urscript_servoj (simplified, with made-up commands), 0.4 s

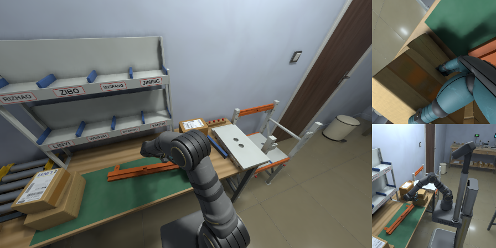R joints -14 33 13 103 -50 83 -37, 411 -10 146, -5 -100 -3, 0 3 -100, 81, tips 13 -7 104, 17 90 104, 4 87 105. Torso joints 527. Base. Camera 21 131 711, 73 -26 -63, -33 -94 0
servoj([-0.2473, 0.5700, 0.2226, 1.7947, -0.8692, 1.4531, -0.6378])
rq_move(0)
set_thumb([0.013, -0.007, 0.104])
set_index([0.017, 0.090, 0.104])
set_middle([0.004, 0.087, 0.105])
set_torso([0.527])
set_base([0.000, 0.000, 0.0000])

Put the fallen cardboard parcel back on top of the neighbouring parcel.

servoj([-0.2494, 0.5852, 0.2195, 1.7973, -0.8742, 1.4408, -0.6242])
rq_move(41)
set_thumb([0.012, 0.005, 0.106])
set_index([0.017, 0.083, 0.106])
set_middle([0.003, 0.080, 0.106])
set_base([0.000, 0.000, -0.0001])
